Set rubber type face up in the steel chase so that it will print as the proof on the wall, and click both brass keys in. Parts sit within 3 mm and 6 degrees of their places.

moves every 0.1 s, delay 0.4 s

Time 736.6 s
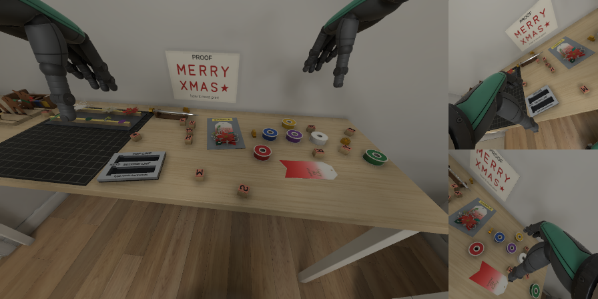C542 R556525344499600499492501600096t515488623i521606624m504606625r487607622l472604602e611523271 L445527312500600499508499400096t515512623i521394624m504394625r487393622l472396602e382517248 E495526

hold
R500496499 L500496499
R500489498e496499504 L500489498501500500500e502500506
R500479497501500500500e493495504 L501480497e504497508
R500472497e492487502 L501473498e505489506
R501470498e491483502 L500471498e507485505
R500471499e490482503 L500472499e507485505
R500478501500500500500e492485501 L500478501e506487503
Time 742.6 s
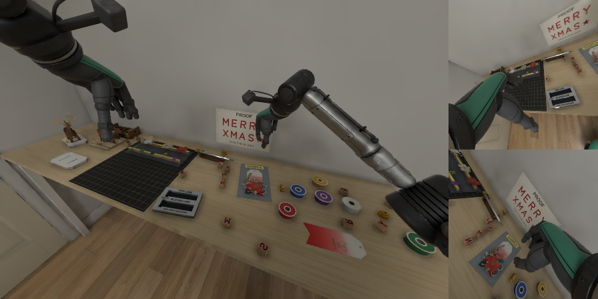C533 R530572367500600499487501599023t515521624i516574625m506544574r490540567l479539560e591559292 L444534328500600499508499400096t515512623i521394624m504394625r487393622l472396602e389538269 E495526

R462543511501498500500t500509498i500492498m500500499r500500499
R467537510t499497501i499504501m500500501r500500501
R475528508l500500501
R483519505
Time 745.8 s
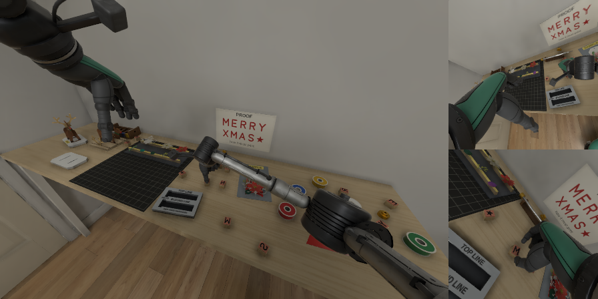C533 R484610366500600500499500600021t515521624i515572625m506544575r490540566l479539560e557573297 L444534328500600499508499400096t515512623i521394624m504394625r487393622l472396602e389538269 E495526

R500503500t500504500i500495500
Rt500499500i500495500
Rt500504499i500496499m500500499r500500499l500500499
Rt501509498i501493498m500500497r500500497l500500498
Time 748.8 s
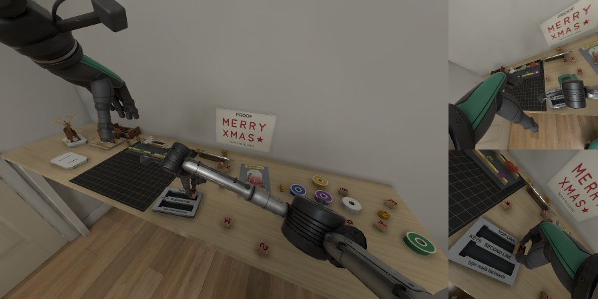C533 R472609346498599488520512597011t515529625i516565626m507545563r490543556l478542551e545575295 L444534328500600499508499400096t515512623i521394624m504394625r487393622l472396602e389538269 E495526

R500501499507500499500
R500502497508500498500
R501503496508500499500
R502504497505500499500
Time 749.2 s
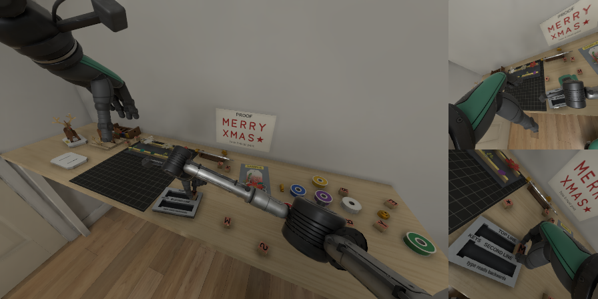C533 R472612347498599488520512597011t515529625i516565626m507545563r490543556l478542551e546576294 L444534328500600499508499400096t515512623i521394624m504394625r487393622l472396602e389538269 E495526

R502503498
hold
R500501499
hold
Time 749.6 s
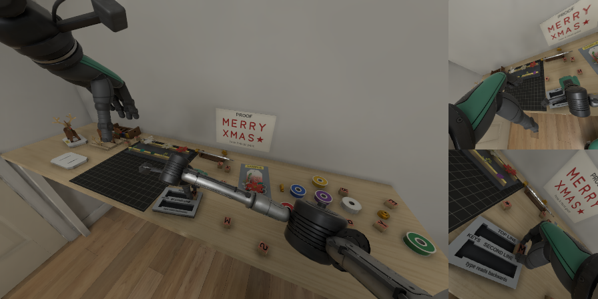C533 R473613346500600500520500598011t515529625i516565626m507545563r490543556l478542551e548578294 L444534328500600499508499400096t515512623i521394624m504394625r487393622l472396602e389538269 E495526

hold
hold
Rt500506499i500494499
Rt500499500i500499500
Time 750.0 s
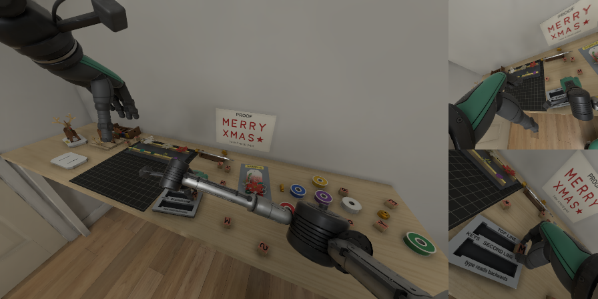C533 R473614346501600500520499598011t515529625i516565626m507545563r490543556l478542551e548578294 L444534328500600499508499400096t515512623i521394624m504394625r487393622l472396602e389538269 E495526

Ri500501500
Rt500498500i500501500
Rt500498500i500502500
Rt500497500i500502500
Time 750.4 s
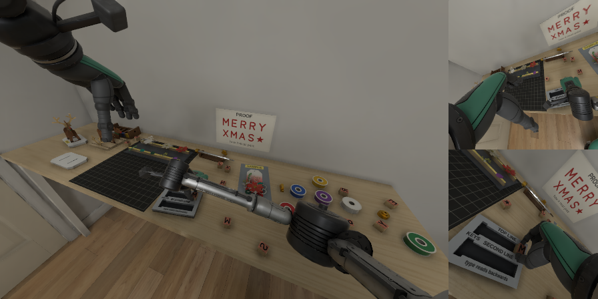C533 R473614346501600500520499598011t515529625i515566626m507545563r490543556l478542551e548578293 L444534328500600499508499400096t515512623i521394624m504394625r487393622l472396602e389538269 E495526

Rt500497500i500504500
Rt500497500i500502500m500499503r500498502l500499502
Rm500499506r500499504l501497503
Ri500499500r500498507l501498505
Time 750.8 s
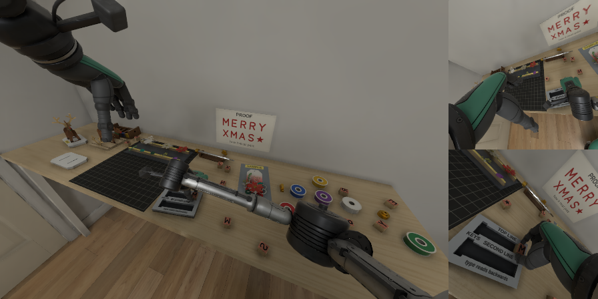C533 R473614346501600500520500598015t515527625i515568626m507545563r490543556l478542551e548578294 L444534328500600499508499400096t515512623i521394624m504394625r487393622l472396602e389538269 E495526

R500495500m500500506l501499503
R500487500m500500502r500500504
R507483499t500498500i500502500m500500502r500500502l500500502
R521485499500499500500m500500502r500500502e521496504
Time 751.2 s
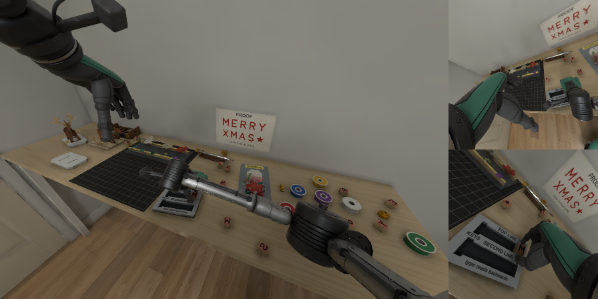C533 R473614346501600500520500598018t515524625i515571626m507544568r490541560l478539554e548578294 L444534328500600499508499400096t515512623i521394624m504394625r487393622l472396602e389538269 E495526

R538489499500498500500r500500502e538499502
R551491499500497500500i500501499m500500502r500500502l501500502
R560493498500496500500m500500502
R565494498499495500500r500499501
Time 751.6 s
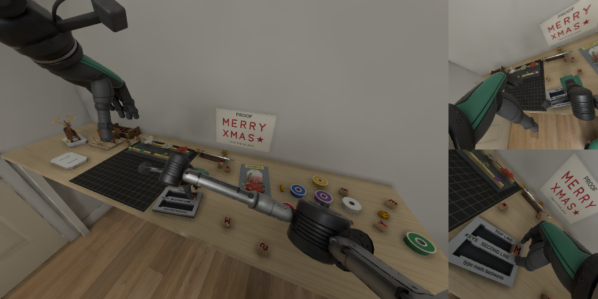C533 R475609346501600500520499598019t515523625i515571626m507544571r490541564l478539557e549577294 L444534328500600499508499400096t515512623i521394624m504394625r487393622l472396602e389538269 E495526

R566495498499494500500e565496481
R566496498500494500500e564491476
R566497498500494500500e561488471
R567498498499494499500e558484466
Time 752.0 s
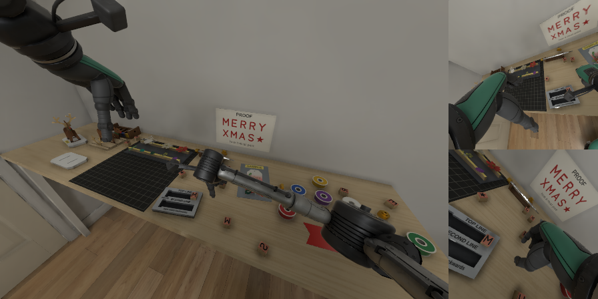C533 R496605345500600501515499599021t515522625i515572625m507544573r490541566l479539559e567577293 L444534328500600499508499400096t515512623i521394624m504394625r487393622l472396602e389538269 E495526

R567498498499494499500e555479462
R566498498499495500500e551474458
R566499498500495500500e545469456
R566499498500494500500e540464454
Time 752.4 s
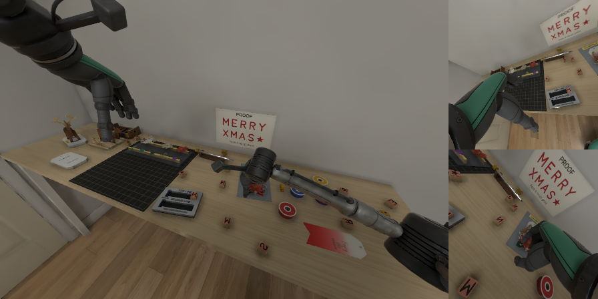C533 R527604344500600501505499600021t515522625i515573625m507544574r490540566l479539559e600573279 L444534328500600499508499400096t515512623i521394624m504394625r487393622l472396602e389538269 E495526

R566499498499494500500e533459456
R567499498499495500500
R567500499500495500500
R566501498500495500500
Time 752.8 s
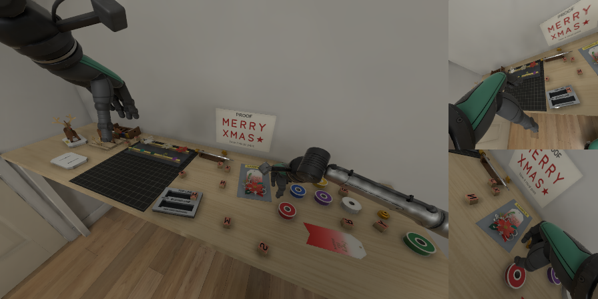C533 R551603343500600501499499600021t515522625i515573625m507544574r490540566l479539559e615565266 L444534328500600499508499400096t515512623i521394624m504394625r487393622l472396602e389538269 E495526

R566501498500494500500
R566501498500494500500
R566501499500495500500
R566501499499495500500
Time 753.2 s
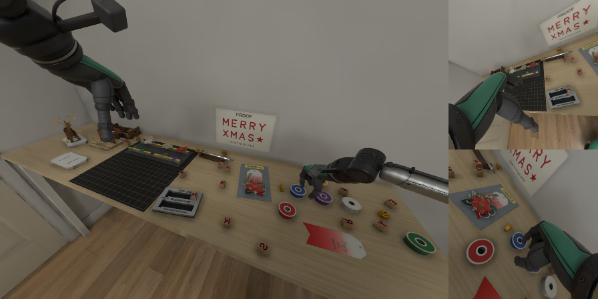C533 R578603342500600500491500600021t515522625i515573625m507544574r490540566l479539559e626547248 L444534328500600499508499400096t515512623i521394624m504394625r487393622l472396602e389538269 E495526

R566502498499495500500
R566502498500495500500
R565504498500496500500
R564504498500496500500
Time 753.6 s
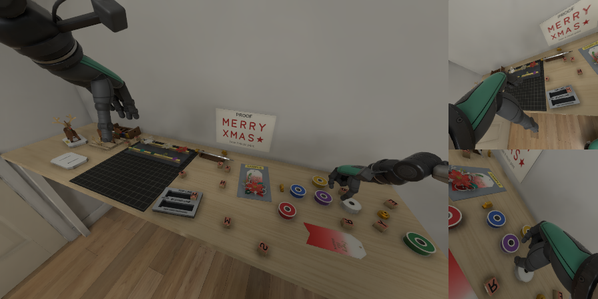C533 R609604341500600500482500598021t515522625i515573625m507544574r490540566l479539559e628533238 L444534328500600499508499400096t515512623i521394624m504394625r487393622l472396602e389538269 E495526

R559505499500496500500
R552505499
R541505499
R529504499
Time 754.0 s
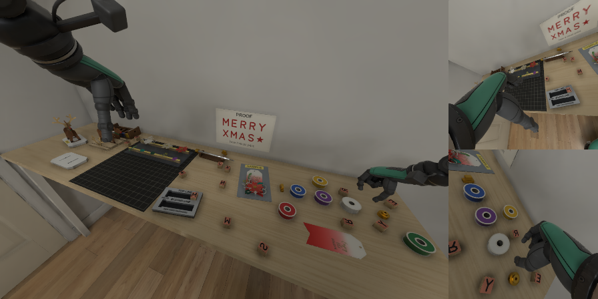C533 R633605341500600500478500597021t515522625i515573625m507544574r490540566l479539559e628534238 L444534328500600500508499400096t515512623i521394624m504394625r487393622l472396602e389538269 E495526

R517503499
hold
R502500500
hold
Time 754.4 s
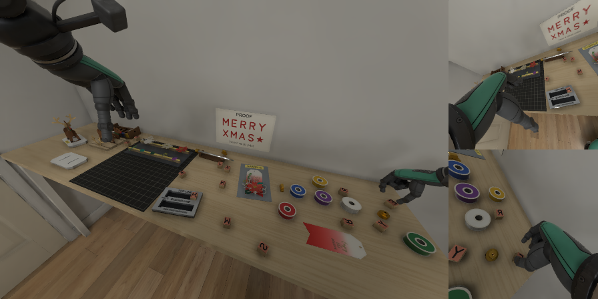C533 R652607340499600500475500597021t515522625i515573625m507544574r490540566l479539559e627541243 L444534328500600499508499400096t515512623i521394624m504394625r487393622l472396602e389538269 E495526

R500499500
hold
hold
hold
R502503498
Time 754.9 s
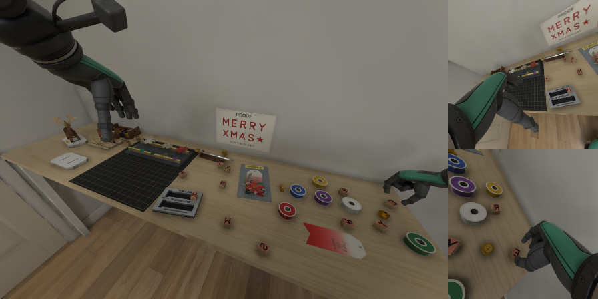C533 R656608340500600500475500597021t515522625i515573625m507544574r490540566l479539559e627543245 L444534328500600499508499400096t515512623i521394624m504394625r487393622l472396602e389538269 E495526

R504507497501501500500
R503512497
R501514499t501504499i500499500
R500513500t501506499i500496500
R500510500t500505500
R500506500t500503500i500496500
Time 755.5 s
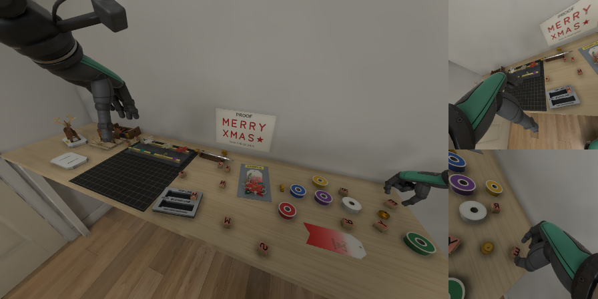C533 R656609339500600500475500597021t515522625i515573625m507544574r490540566l479539559e627543244 L444534328500600499508499400096t515512623i521394624m504394625r487393622l472396602e389538269 E495526

Rt500503500i500496500
Rt500504500i500496500
Ri500496500
Rt500501500i500498500
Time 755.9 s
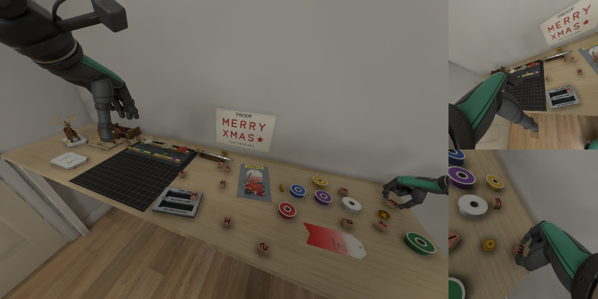C533 R657614339500600500476500597015t515527624i515570625m507544574r490540566l479539559e627545245 L444534328500600499508499400096t515512623i521394624m504394625r487393622l472396602e389538269 E495526

Rt500505498i500494498m500500499r500500498l500500499
R500499500t501509497i501490497m500500497r500500497l500500497
R500494500t501510497l501500497
R498488499t501511498i502490498m500500497r500500497
R490482499m500500497r500500497l501501498
R480479500499501500500m500500497l500500498
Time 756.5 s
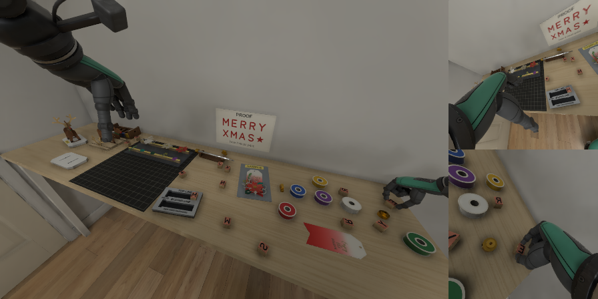C533 R657615339500600500476500597011t515529624i515566625m507544573r490540565l479539559e627545245 L444534328500600499508499400096t515512623i521394624m504394625r487393622l472396602e389538269 E495526

R465478501499502500500t501510497m500500497r500500497l500500498
R451479501499503500500i501490497m500500497l500500498
R441482501499504500500m500500497r500501497l500501498
R437485502499504500500e500487489
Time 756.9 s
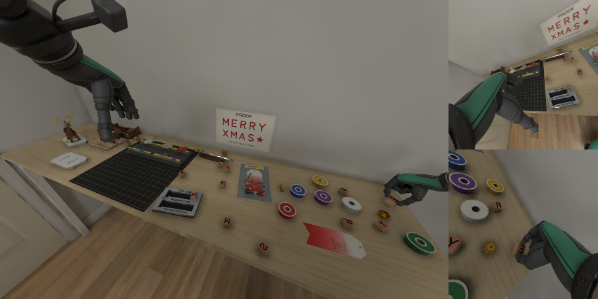C533 R654610339500600500476500597010t515530624i516566625m507544569r490540562l479540555e627543244 L444534328500600499508499400096t515512623i521394624m504394625r487393622l472396602e389538269 E495526

R435489502498505500500m500500497r500501498l500501498
R434490503498505500500
R434492502498505500500
R434493502499505501500m500501499r500501499l500501499
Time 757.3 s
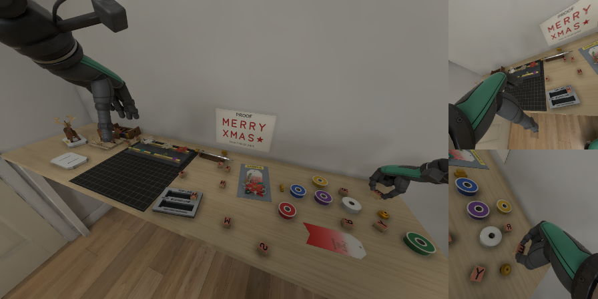C533 R631601340501600499481502598010t515529624i516566625m507544565r490541558l479540553e628532236 L444534328500600499508499400096t515512623i521394624m504394625r487393622l472396602e389538269 E495526

R435495502499506501500
R435495503499506501500
R435496503499506500500r499501499
R435497503498505500500
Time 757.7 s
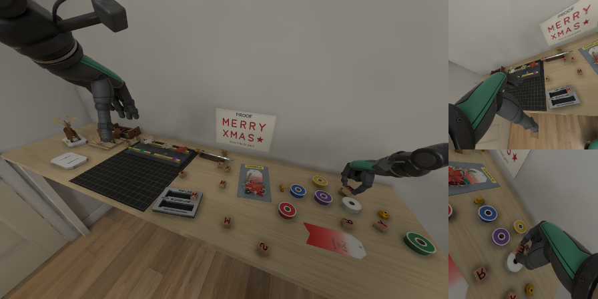C533 R607598341501600496487504599010t515529624i515566625m507544563r490541557l478541551e628532237 L444534328500600499508499400096t515512623i521394624m504394625r487393622l472396602e389538269 E495526

R434498503498505500500
R434498503499505500500e475543545
R434499502499505500500e468536547
R434499502499505500500
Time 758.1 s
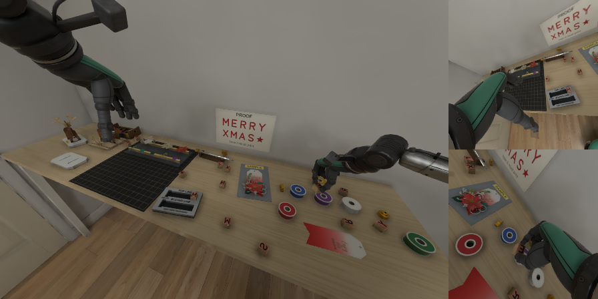C533 R576596342500600494495506600011t515529624i515566625m507545562r490542556l478542551e625548250 L444534328500600499508499400096t515512623i521394624m504394625r487393622l472396602e389538269 E495526

R434501502498505500500
R434502502498505500500
R434502502499505501500
R434502502499504501500
